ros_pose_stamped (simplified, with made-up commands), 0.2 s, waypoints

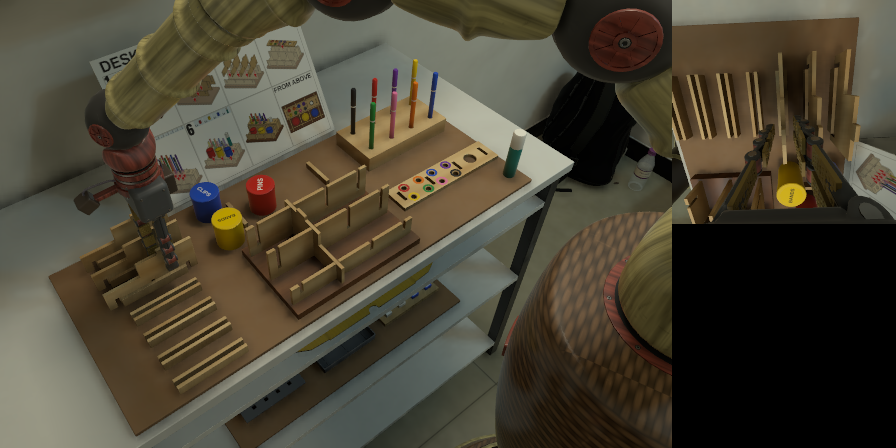R 755 131 853, 1 0 -100, 93 -37 1, 30. Base. Camera 182 521 1604, 35 -58 -74, -86 -51 -1
pose: {position: {x: 0.7553, y: 0.1307, z: 0.8528}, orientation: {x: 0.828, y: 0.560, z: 0.003, w: 0.004}}
gripper: {position: 0.0300}
base: {forward: 0.0000, left: 0.0000, turn_left: 0.000}

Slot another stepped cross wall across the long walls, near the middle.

pose: {position: {x: 0.7556, y: 0.1305, z: 0.8530}, orientation: {x: 0.825, y: 0.566, z: 0.005, w: 0.000}}
gripper: {position: 0.0000}
base: {forward: 0.0003, left: 0.0009, turn_left: 0.000}
